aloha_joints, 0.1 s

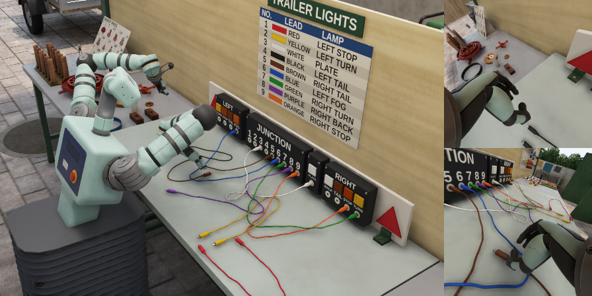R joints 136 38 -106 122 -132 125 -18, 479 -99 852, 48 -1 -87, -2 -100 0, 8, tips 15 25 91, 15 54 92, 5 37 62. L joints 146 92 -105 117 -128 114 -78, 540 313 992, 33 -30 -90, -16 -95 26, 12, tips 15 -22 90, 14 -57 91, 5 -37 62. Torso joints 99. Base. Camera -385 -1573 1918, 47 73 -50, 84 -54 0
[2.542, 1.607, -1.829, 2.039, -2.242, 1.989, -1.369, 0.15, 0.015, -0.022, 0.090, 0.014, -0.057, 0.091, 0.005, -0.037, 0.062, 2.378, 0.656, -1.847, 2.122, -2.302, 2.179, -0.312, 0.10, 0.015, 0.025, 0.091, 0.015, 0.054, 0.092, 0.005, 0.037, 0.062, 0.099, 0.000, 0.000, 0.000]

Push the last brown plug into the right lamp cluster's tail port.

[2.541, 1.607, -1.829, 2.038, -2.241, 1.988, -1.369, 0.15, 0.015, -0.022, 0.090, 0.014, -0.056, 0.091, 0.005, -0.037, 0.063, 2.345, 0.634, -1.867, 2.077, -2.318, 2.160, -0.305, 0.13, 0.015, 0.023, 0.091, 0.014, 0.056, 0.092, 0.006, 0.036, 0.062, 0.098, 0.000, 0.000, 0.000]
